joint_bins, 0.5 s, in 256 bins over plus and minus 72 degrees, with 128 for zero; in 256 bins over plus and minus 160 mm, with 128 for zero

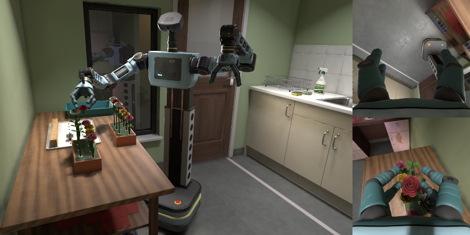R joints 49 32 -32 82 60 -56 77, 693 -166 287, 68 48 -56, 58 -82 0, 41, tips 19 -29 131, 19 28 131, -19 28 131, -19 -29 131. L joints 126 79 -99 94 -81 116 -73, 406 450 418, 0 0 -100, 0 -100 0, 112, tips 19 66 131, 19 -66 131, -19 -66 131, -19 66 131. Torso joints 750. Base. Camera 1536 712 578, -87 -39 -29, -42 91 3

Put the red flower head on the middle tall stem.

137 119 127 106 131 131 115 92 128 128 128 128 128 128 128 129 129 128 128 128 128 128 128 128 128 128 128 255 128 128 128 128 128 128 128 128 128 128 128 128 128 128 128 128
